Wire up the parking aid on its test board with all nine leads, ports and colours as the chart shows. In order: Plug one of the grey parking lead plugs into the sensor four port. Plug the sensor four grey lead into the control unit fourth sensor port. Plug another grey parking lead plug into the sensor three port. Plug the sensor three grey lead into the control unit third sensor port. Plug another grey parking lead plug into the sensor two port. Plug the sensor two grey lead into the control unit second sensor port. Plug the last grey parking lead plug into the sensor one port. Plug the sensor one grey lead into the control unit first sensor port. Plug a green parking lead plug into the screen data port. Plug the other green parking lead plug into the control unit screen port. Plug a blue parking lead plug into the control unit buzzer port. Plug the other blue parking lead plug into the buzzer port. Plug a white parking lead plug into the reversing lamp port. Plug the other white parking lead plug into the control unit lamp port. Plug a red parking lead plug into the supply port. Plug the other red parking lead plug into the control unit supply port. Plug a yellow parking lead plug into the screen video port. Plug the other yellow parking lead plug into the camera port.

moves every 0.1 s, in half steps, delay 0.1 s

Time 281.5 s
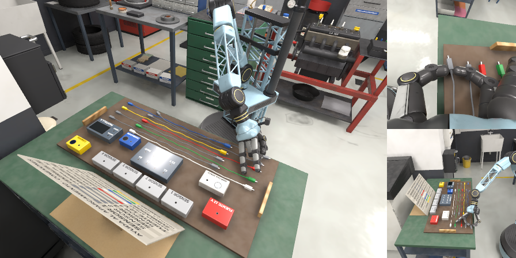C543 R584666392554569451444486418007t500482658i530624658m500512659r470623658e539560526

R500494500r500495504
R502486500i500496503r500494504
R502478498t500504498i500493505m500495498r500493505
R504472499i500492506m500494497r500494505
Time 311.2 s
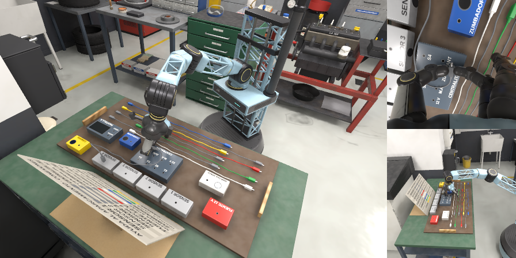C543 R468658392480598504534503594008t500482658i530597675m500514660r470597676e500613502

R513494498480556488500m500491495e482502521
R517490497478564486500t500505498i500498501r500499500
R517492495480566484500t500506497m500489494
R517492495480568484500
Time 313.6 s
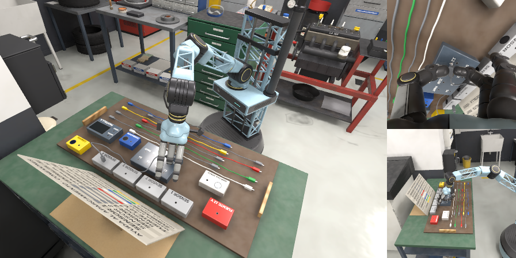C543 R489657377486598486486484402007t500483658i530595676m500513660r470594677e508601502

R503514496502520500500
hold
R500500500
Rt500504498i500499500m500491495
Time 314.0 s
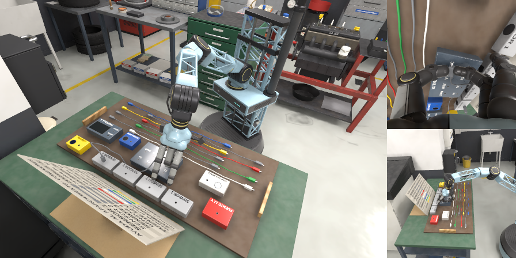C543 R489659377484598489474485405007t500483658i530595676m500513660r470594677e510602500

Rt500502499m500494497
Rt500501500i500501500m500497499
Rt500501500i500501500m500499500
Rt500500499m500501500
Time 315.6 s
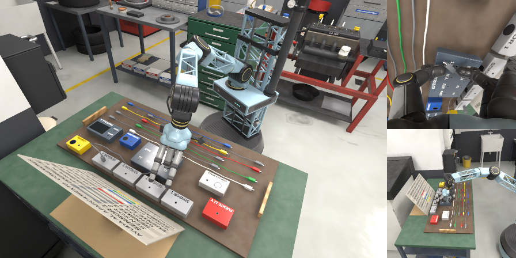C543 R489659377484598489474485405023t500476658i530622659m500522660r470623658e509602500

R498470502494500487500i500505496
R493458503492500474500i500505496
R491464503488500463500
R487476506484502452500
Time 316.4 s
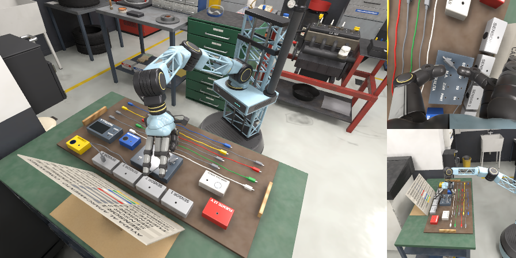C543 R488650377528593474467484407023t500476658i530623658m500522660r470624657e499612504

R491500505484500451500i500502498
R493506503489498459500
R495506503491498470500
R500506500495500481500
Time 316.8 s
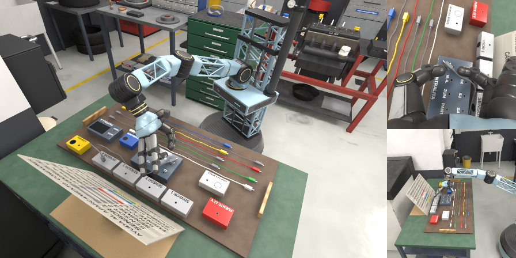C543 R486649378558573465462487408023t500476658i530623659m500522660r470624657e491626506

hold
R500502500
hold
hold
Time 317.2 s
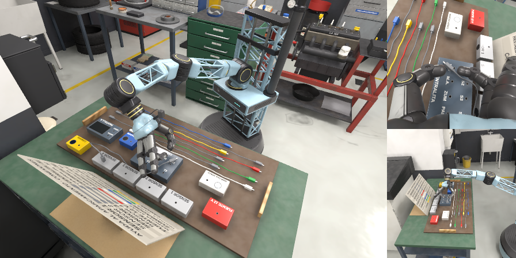C543 R486649378562569464461488409023t500476658i530623659m500522660r470624657e490628506

hold
hold
hold
hold
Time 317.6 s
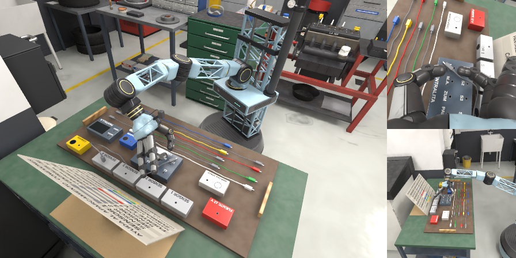C543 R486650378562569464461488409023t500476658i530623659m500522660r470624657e490628506

hold
hold
hold
hold
R504500503 B502500500
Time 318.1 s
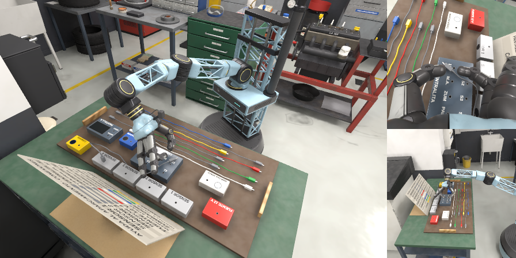C543 R486650378562569464461488409023t500476658i530623659m500522660r470624657e490628506

R507500505 B503500500
R507500505 B505500500
R511498508 B506500500
R512498510 B508500500
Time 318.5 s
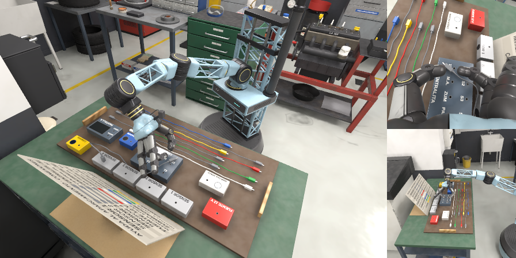C543 R487650378562569464461488409023t500476658i530623659m500522660r470624657e487627507

R516500513e483502525 B510500500
R520498514 B512500500
R520500516 B513500500
R522498516 B513500500
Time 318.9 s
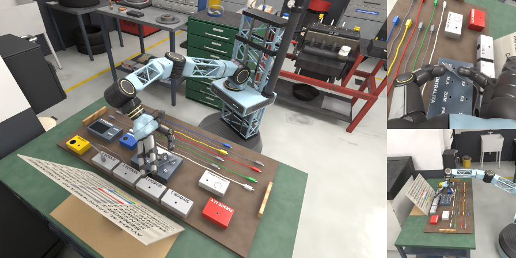C543 R487650378562569464461488409023t500476658i530623659m500522660r470624657e481627510

R524500516 B514500500
R525500519 B515500500
R527498521 B516500500
R529498521 B517500500
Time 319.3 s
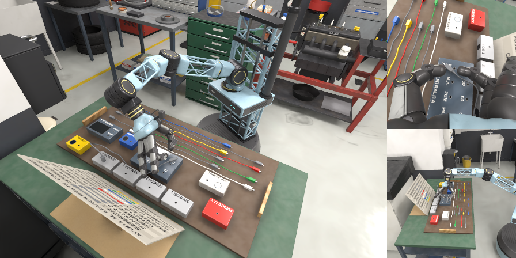C543 R487650378562570464461488409023t500476658i530623659m500522660r470624657e472624514

R529500519e485502528 B518500501
R527500519e487500528 B518500501
R529500519 B517500500
R529498521 B517500500
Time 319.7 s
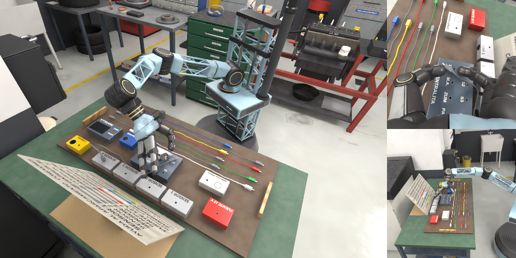C543 R487649378562570464461488409023t500476658i530623659m500522660r470624657e463623515

R529500521 B517500500
R527500519 B517500500
R527498519 B516500500
R525500519 B516500500
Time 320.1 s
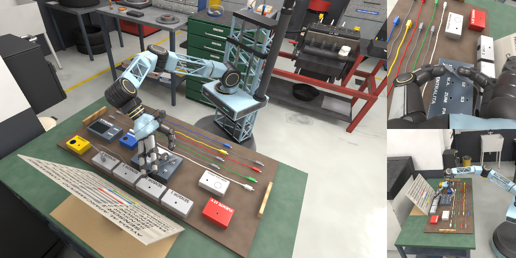C543 R487650378562569464461488409023t500476658i530623659m500522660r470624657e456621517

R523500518e492500521 B515500500
R522500516 B514500500
R522500514 B512500501
R520498514 B511500501
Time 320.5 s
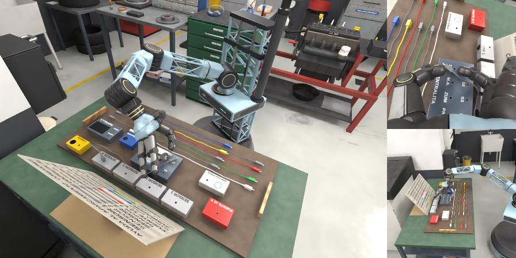C543 R487650378562569464461488409023t500476658i530623659m500522660r470624657e450620517

R516498511 B510500500
R513500508 B509500500
R511500508 B507500500
R509500508 B505500500
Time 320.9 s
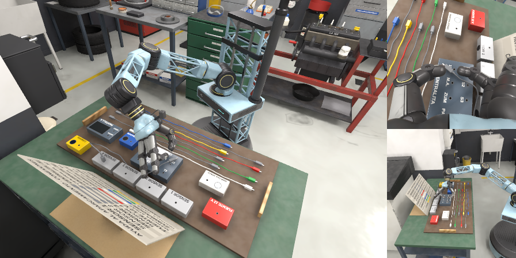C543 R487650378562569464461488409023t500476658i530623659m500522660r470624657e447619517

R505500505 B503500500
R502500502
hold
hold
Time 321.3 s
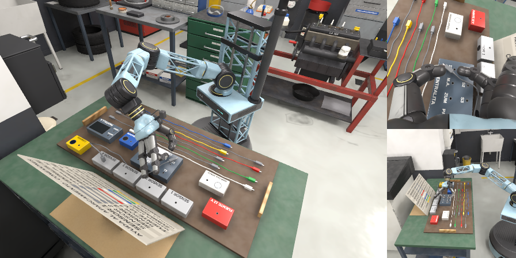C543 R488650378563569464461488409023t500476658i530623659m500522660r470624657e446619518

hold
R500488498502488502500
R500480498501476504500
R501480494503464507500
R499486494503454507500
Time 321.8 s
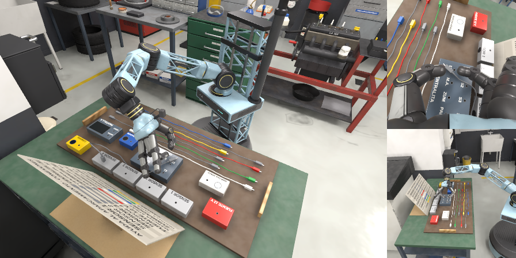C543 R488647378565571472471488405023t500476658i530623659m500522660r470624657e449619510

R500492490503446505500e547526386
R502498490502442500500
R501502492503444496500
R503504494503452494500
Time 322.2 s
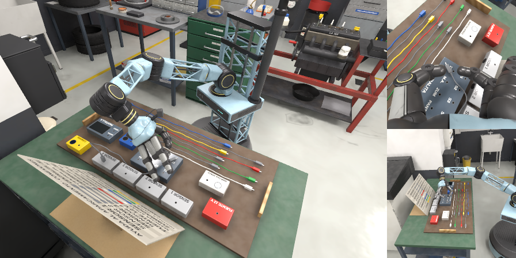C543 R487646377569572494504488401023t500476658i530623659m500522660r470624657e456623493

R501508496503462494500
R501510496501474496500
R502508498500484498500
hold
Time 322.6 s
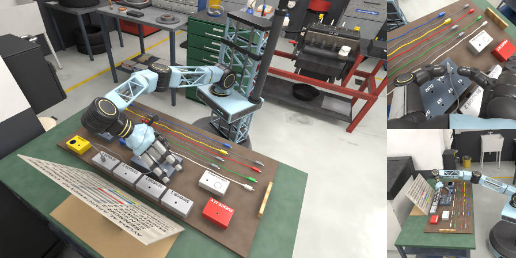C543 R487647377571569514531487406023t500476658i530623659m500522660r470624657e467628475

hold
hold
R498514498
R498530498502498500500
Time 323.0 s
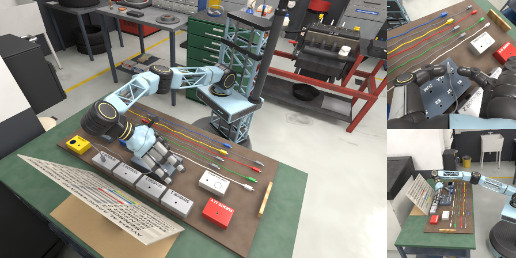C543 R488647377571569516533488406023t500476658i530623659m500522660r470624657e468628475

R500540500
R502540500
R500534500
R498530498
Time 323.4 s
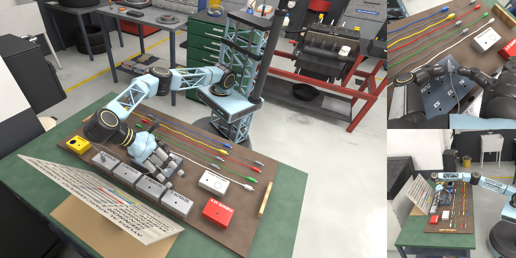C543 R488654377570569517534489407023t500476658i530623659m500522660r470624657e466631475

R500516500
R500506502
hold
hold
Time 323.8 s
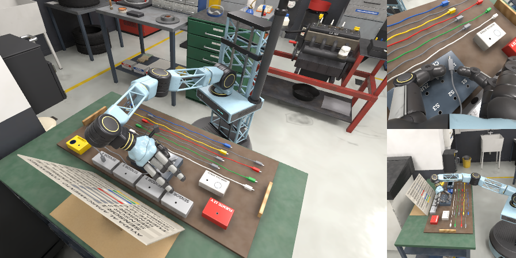C543 R487659376570569517534488407023t500476658i530623659m500522660r470624657e465633476

hold
Rt500503500i500502498m500496500
Rt500505500m500495500
Rm500495500
Rt500504500m500495500
Rt500503500m500495500
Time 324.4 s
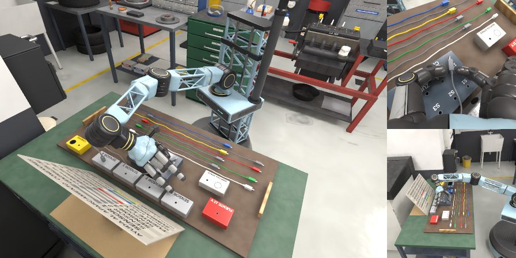C543 R487659376570569517533488406014t500480658i530622660m500518660r470624657e465633476

Rt500503500m500495500
Rt500504500m500495500
Rt500504500m500495500
Rt500502498i500502498m500495497r500499501
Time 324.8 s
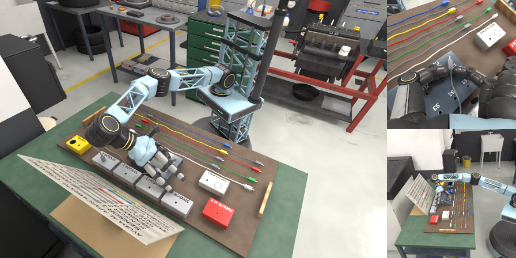C543 R487658376570569517533488406006t500483659i530622660m500513661r470624657e465633476

Ri500501499r500497503
R500498500t500504497i500499500m500493496r500495504
R498490500t500504498m500494498r500495504
R498482500i500501499r500496503
R498474500t500504498i500503498m500494497r500496503
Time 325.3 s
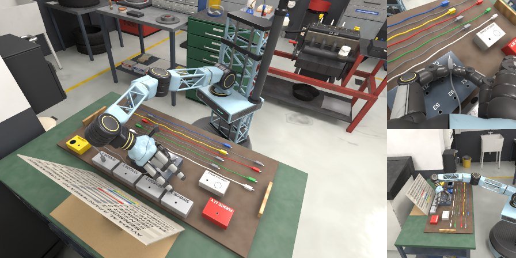C543 R487657376570569517533488406005t500483658i530616664m500511660r470620661e466632475

R498472500t500505498i500503498m500493496r500496503
R498470498
R498472498t500506497i500499501m500491495r500496503e518476491
R498478500i500497502m500490495r500493505e517470495
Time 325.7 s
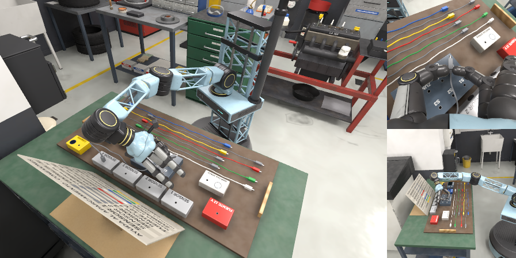C543 R487652376570569517533488406005t500484658i530619662m500511660r470616664e468630474

R500486502t500507496i500496503m500489494r500492505e510476500
R500494500i500495503r500492505e506490499
R500498500t500508496i500493505m500488493r500492505e502496498
Ri500492505m500487493r500492505
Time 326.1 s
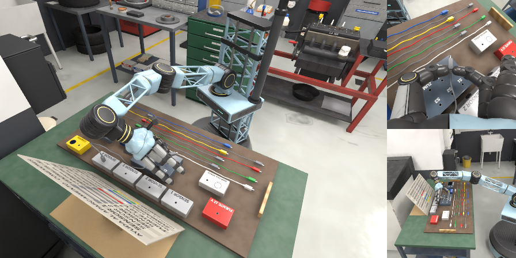C543 R487649376570569517533488406004t500484658i530614666m500511661r470608669e470625473

Ri500492505r500492504
Rt500507496i500493504m500489494r500494503
Rt500506497i500493504m500491495r500495502e506486501
Rt500505497i500494503m500492495r500496502e510476502
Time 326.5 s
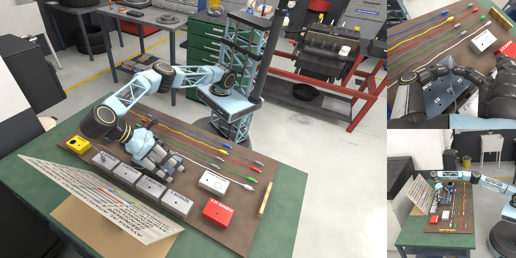C543 R487649376570569517534488406004t500484659i530605672m500511661r470598674e470625473

Rm500493496e512474502
Rt500504497i500497501e510476502
Ri500497501m500494496e512476500
Rt500504498r500501499e512476500
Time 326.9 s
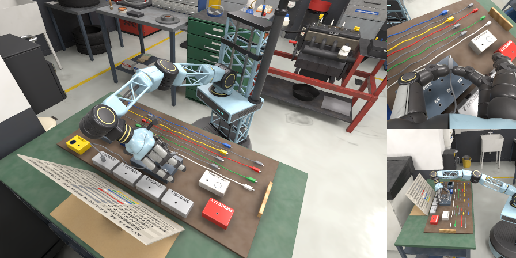C543 R487649376571569517534488407004t500484658i530598675m500511661r470595676e473619473

Ri500501500r500503499e514478499
Ri500502499m500494497r500504498e514478499
Ri500502499r500504498e515478497
R500500502i500502499e513478496
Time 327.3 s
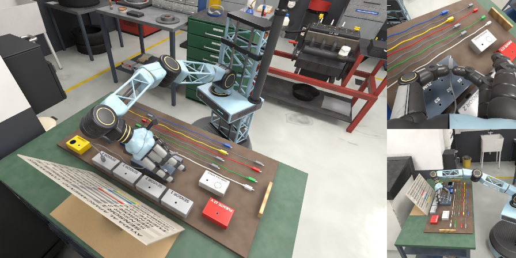C543 R487649376570569517534488407004t500484658i530598675m500511661r470598675e476615473

Re515478497
Ri500503499r500502499e515482495
R500500500i500502499r500502499e519480493
Re519482493
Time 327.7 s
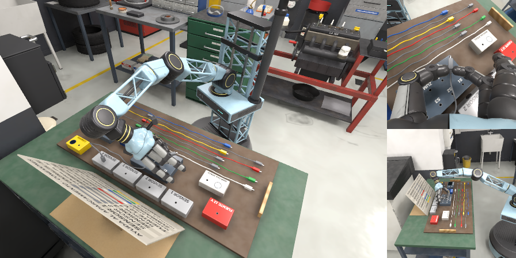C543 R487649376570569517534488407004t500484658i530601674m500511661r470600674e479611472

R494482501493498505500t500503498i500501499
R486460501482494509500
R477442506469490515500
R472440507458486521500
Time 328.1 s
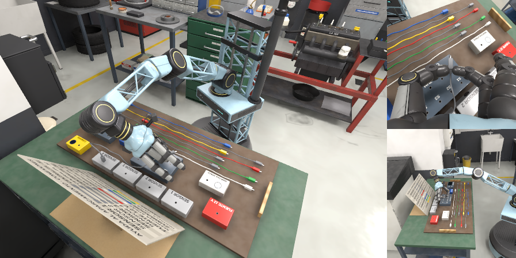C543 R485644376567573513537482409004t500484658i530602673m500511661r470601673e481603476

R470446509450484528500t500504497i500498501m500493496r500499500
R466458508447482533500t500505497i500496502r500497502
R464472508447480535500i500495503m500492495r500496502
R466482508447478537500t500506497i500495502m500490495r500496502
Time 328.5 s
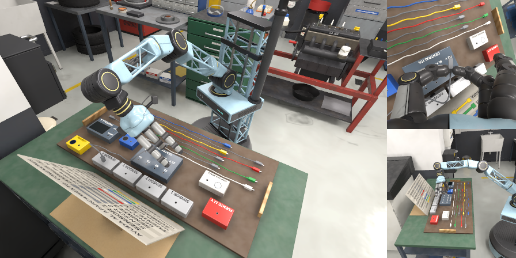C543 R478635377551586492553462424004t500484658i530600674m500511661r470600674e482585493

R468492509448478542500t500507496m500490494r500497502
R468500509450478544500i500498501r500498501
R468506509452478544500r500498501
R466512508453478547500i500499501
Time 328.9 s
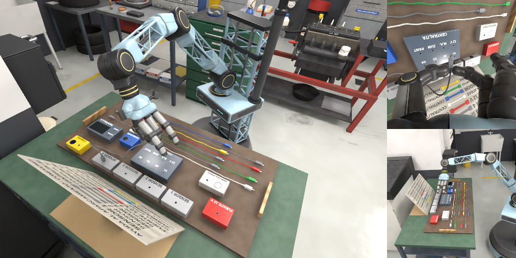C543 R471634378529590467575458450004t500484658i530596676m500511661r470596676e485570514

R468520509457478547500
R468530509459478550500
R466540508463482548500
R468544507468484543500
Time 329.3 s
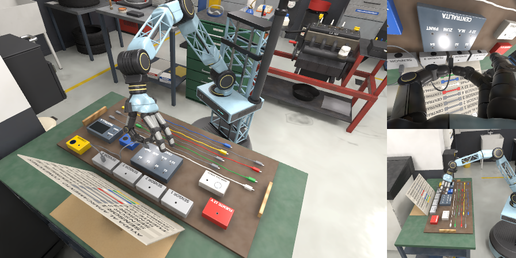C543 R464638378509584447592472471004t500484658i530595677m500511660r470595676e488563526

R473544505476488534500
R477544504482492523500
R485532503490496512500
Rt500506496r500499500
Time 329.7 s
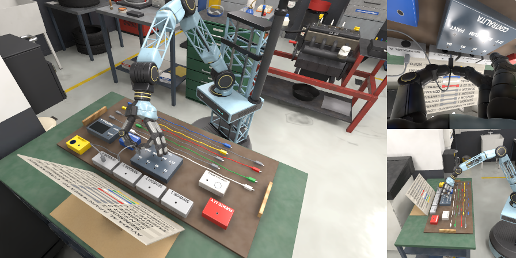C543 R457647379494573432598493484004t500484658i530595677m500511660r470595676e488561533

Rt500504497i500499500m500493496
R500500500t500503498i500502499m500495497r500502499
Ri500505498r500505498
Ri500506497r500506497
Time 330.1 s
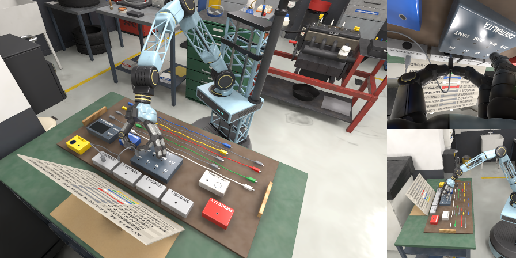C543 R457648379493573432599494484004t500484658i530594677m500511660r470594676e488561533

Ri500503498r500503499
Ri500507496r500507496
Rr500507496
Ri500507496r500507496
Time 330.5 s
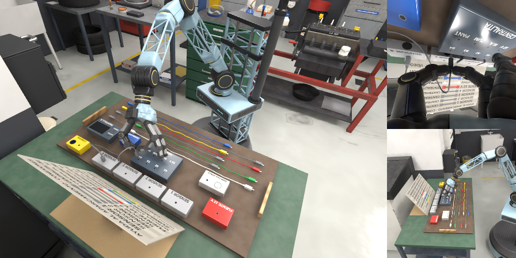C543 R457648379493573432599494484004t500484658i530602673m500511660r470602673e488562533

Ri500506496r500506496
Ri500506496r500506496
Ri500506496r500506496
Ri500506496r500506496
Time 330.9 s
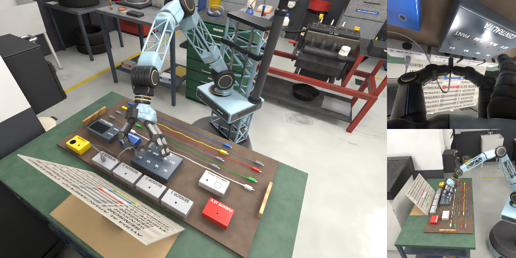C543 R457648379493573432599494484004t500484658i530609668m500511660r470609668e488562533

Ri500506496r500506496
hold
hold
R502508502497500508500
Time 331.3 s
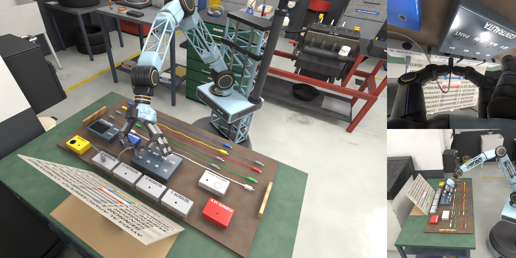C543 R457648379493573432598494484004t500484658i530616664m500511660r470617663e488562533

R502516502493500515500
R504518503
R502516500
R498514502
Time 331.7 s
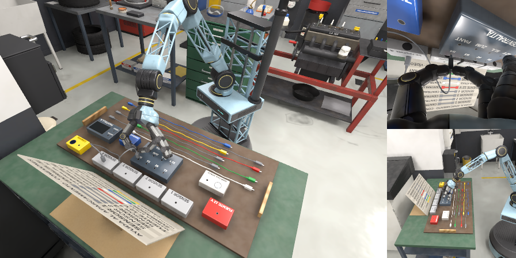C543 R457652379489570429599500484004t500484658i530616664m500511660r470617663e491560532

R500510500500500502500
R500508500
hold
hold
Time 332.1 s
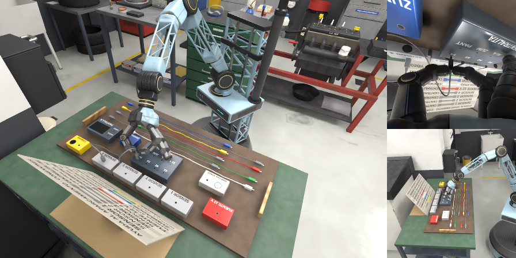C543 R457653379488570429599501484005t500483658i530616664m500511660r470617663e492560532

hold
hold
R500506500i500507495r500506495
R500510500t500507496i500501499m500489494r500501500
R500512500t500511494i500494504m500483490r500493505
